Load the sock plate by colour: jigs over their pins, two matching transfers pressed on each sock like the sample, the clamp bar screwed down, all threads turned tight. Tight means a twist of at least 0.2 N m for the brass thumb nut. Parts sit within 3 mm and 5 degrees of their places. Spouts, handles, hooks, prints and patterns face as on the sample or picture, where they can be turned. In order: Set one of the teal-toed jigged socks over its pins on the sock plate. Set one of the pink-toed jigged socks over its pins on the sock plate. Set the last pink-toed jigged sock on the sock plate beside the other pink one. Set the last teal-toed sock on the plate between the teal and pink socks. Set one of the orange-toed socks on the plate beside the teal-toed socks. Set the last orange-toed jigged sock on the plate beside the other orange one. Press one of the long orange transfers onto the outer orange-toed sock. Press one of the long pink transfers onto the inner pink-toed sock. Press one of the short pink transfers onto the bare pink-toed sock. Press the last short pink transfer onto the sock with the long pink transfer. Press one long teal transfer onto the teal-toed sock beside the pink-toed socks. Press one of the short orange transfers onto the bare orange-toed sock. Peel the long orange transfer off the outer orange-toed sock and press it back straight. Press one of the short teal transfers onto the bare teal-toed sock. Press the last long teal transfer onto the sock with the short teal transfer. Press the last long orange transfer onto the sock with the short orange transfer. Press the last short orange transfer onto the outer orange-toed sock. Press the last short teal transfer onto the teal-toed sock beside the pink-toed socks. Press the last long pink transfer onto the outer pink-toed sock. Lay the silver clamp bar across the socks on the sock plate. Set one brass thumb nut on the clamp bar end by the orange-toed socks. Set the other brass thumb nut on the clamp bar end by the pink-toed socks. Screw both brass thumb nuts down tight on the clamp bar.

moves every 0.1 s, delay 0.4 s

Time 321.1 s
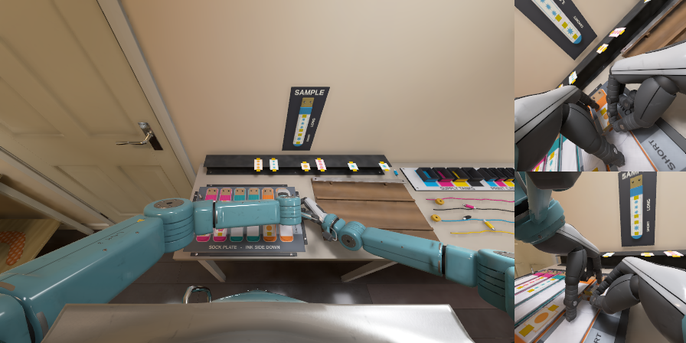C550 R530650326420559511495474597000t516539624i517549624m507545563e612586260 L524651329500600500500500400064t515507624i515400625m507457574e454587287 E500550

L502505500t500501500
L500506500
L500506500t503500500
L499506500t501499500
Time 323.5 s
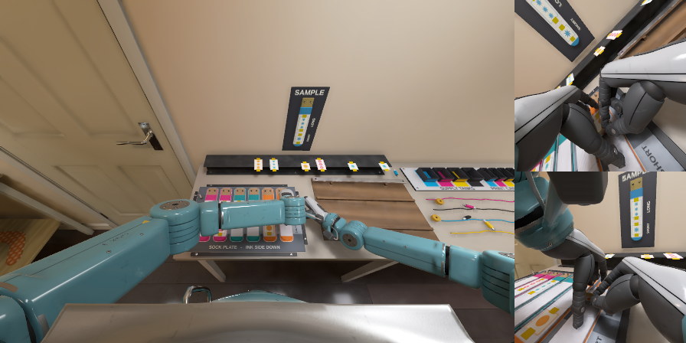C550 R531648326420559511495474597000t515539624i517549624m507545563e613585259 L527652330500600500500500400065t515508624i515399625m507457574e457587287 E500550

L498504500
L497500500
L491493500t502493501
L486487500
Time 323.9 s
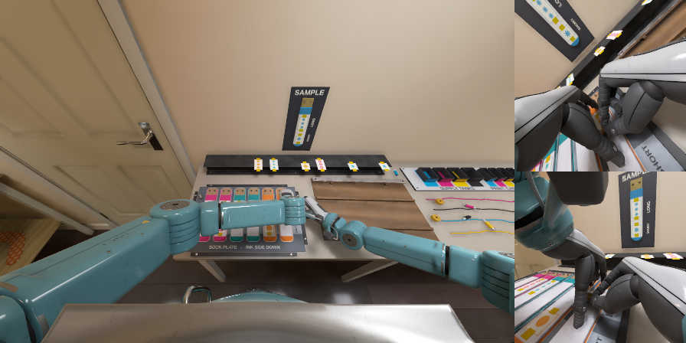C550 R531648326420559511495474597000t515539624i517549624m507545563e613585259 L527652330500600500500500400064t515507625i515399625m507457574e457587287 E500550

L481484500501502500500t499501500i499499500
L479485500502505499500t498505499i499497499e469496509
L482490501505509497500t498506499e467496507
L487495501507513496500
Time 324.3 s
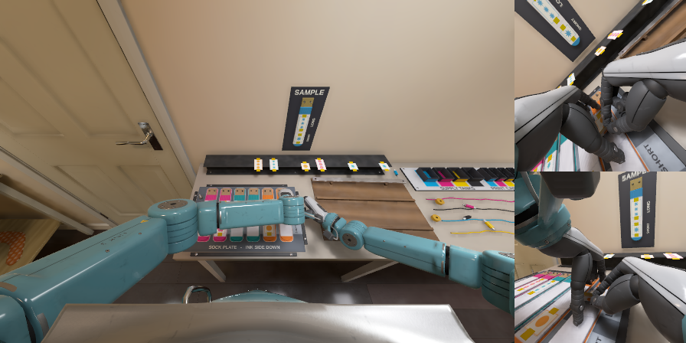C550 R530648326420559511495474597000t515539624i517549624m507545563e612585259 L525650329500600500500500400058t517503625i516402626m507457574e455587287 E500550

Rt501513495 L491497501508516495500
L492498501509517495500
L493499502509516495500
L493499501509516495500
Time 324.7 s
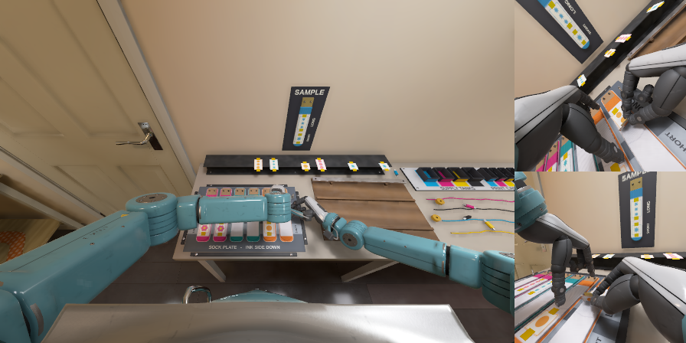C550 R530648326420559511495474597000t515539624i517549624m507545563e613585259 L518644329502600504493504400061t516505625i515402626m507457574e443586290 E500550

L492499501509517494500
L492499502509517494500e472495497
L492499502509517494500e475495496
L492499502510517494500e477496494
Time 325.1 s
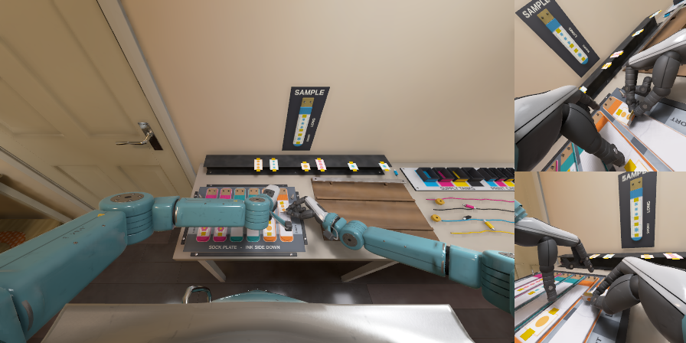C550 R530648326420559511495474597000t515539624i517549624m507545563e613585259 L514643331513598517469520407063t515507624i515402626m507457574e428585289 E500550

L492499502510517494500e479499492
L492499502509516494500
L492499503509516494500
Rt502512495 L493499503509517495500
